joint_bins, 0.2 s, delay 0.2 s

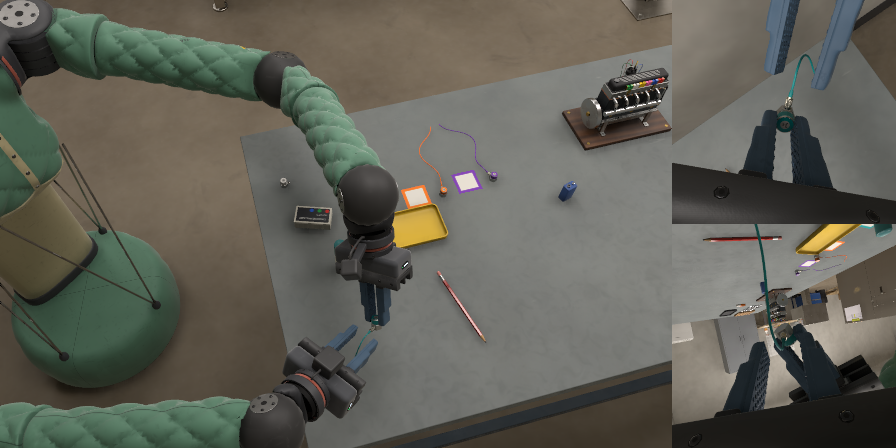R joints 84 14 -68 54 128 -61 119, 1034 120 239, 2 92 -39, -100 3 0, 28. L joints 81 31 -57 73 78 -82 -50, 1029 173 235, 36 -37 -85, -93 -12 -34, 14. Torso joints 585. Camera 1230 -155 1108, -34 41 -84, 80 60 -3

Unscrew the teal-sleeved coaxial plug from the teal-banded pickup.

130 126 122 126 134 131 179 37 128 128 128 128 128 128 128 0 129
